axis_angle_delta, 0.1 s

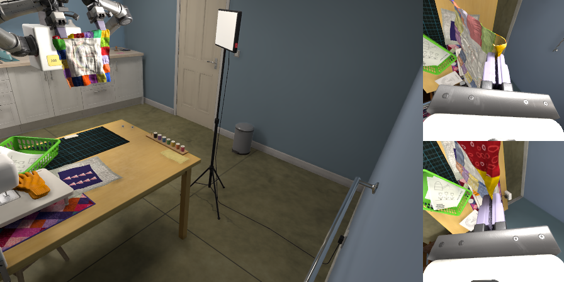R 542 -190 744, 49 1 -87, 87 0 49, 2. L 538 32 780, 50 0 -86, 86 1 50, 2. Base. Camera 1991 -849 946, -51 73 -46, 79 61 9

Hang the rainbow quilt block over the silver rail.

right position: 0.0 -0.1 -0.1; rotation: -0.73 -0.05 -0.68 0.3; gripper: 0.0
left position: 0.1 0.2 -0.1; rotation: 0.99 0.10 -0.07 0.3; gripper: 0.0
base: 4.1 0.0 0.0
